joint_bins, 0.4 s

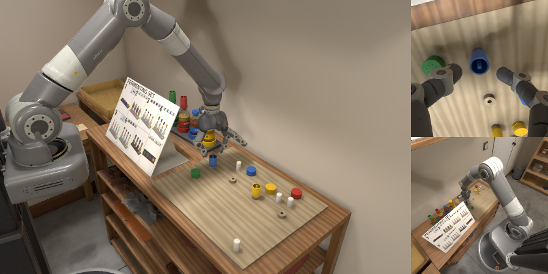R joints -11 44 -3 97 -9 43 -3, 637 86 93, 4 0 -100, 100 -3 4, 47, tips 0 -36 176, 30 123 159, 0 34 178, -30 125 157. Torso joints 810. Base. Camera 140 -897 796, 37 78 -50, 91 -42 1

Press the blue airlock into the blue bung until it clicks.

129 141 129 126 132 116 131 70 128 132 128 128 128 128 128 125 127 128 128 128 128 128 128 128
